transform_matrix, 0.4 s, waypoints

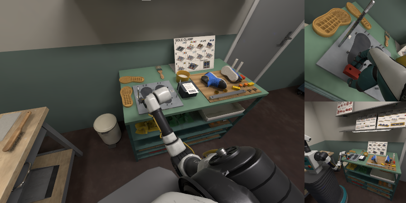R 499 -298 31, 1 0 -100, 97 -24 1, 36, tips 15 21 124, 24 72 125, 7 72 126, -10 41 63, -22 40 57. Base. Head -30 45. Camera 78 -44 601, 59 -35 -73, -50 -87 2
matrix: 0.242 0.970 0.008 0.499 0.970 -0.242 0.004 -0.298 0.006 0.006 -1.000 0.031; gripper: 0.036; thumb: 0.015 0.021 0.124; index: 0.024 0.072 0.125; middle: 0.007 0.072 0.126; ring: -0.010 0.041 0.063; little: -0.022 0.040 0.057
base: 0.000 0.000 0.000
head: -0.524 0.785

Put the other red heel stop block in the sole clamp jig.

matrix: 0.186 0.982 0.005 0.505 0.982 -0.186 -0.002 -0.336 -0.001 0.005 -1.000 0.081; ring: -0.010 0.041 0.066; little: -0.021 0.040 0.059
head: -0.522 0.784
